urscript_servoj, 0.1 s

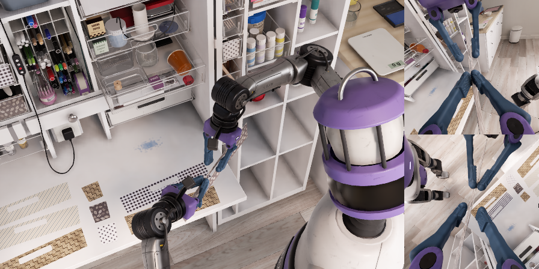R joints 72 56 -60 124 -87 90 -10, 405 -190 347, 8 31 -95, 97 -24 0, 20. L joints 48 11 -52 95 -87 63 -45, 419 -130 328, -22 -90 -38, -97 24 0, 0. Torso joints 310. Camera 128 528 1421, 25 -58 -78, -93 -36 -3
servoj([1.2648, 0.9765, -1.0491, 2.1623, -1.5115, 1.5648, -0.1752]) # right
rq_move(204) # right
servoj([0.8381, 0.1903, -0.9059, 1.6547, -1.5204, 1.1015, -0.7894]) # left
rq_move(255) # left
set_torso([0.310])

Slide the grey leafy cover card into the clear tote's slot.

servoj([1.2982, 0.9151, -1.0794, 2.1407, -1.5296, 1.6286, -0.1328]) # right
